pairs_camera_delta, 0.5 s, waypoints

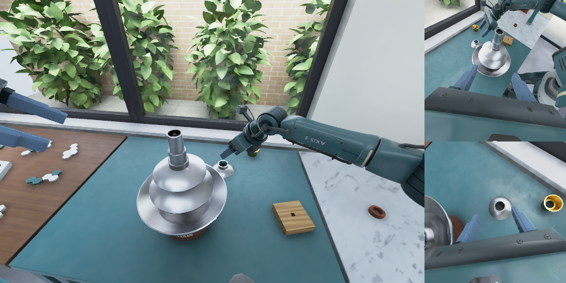R 68 31 617, -41 41 82, 71 -42 57, 70. L -267 -22 286, 73 36 58, 33 55 -76, 76. Base. Head 8 36. Camera 525, 0 -81 -59

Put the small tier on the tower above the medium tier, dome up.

R: position x=-6 y=+34 z=+52 rotation rx=-1.7 ry=+3.9 rz=+0.8 | L: position x=+0 y=+0 z=+0 | base forward=+0 left=+0 turn_left=+0.0 | head pan=+0.0 tilt=-0.1
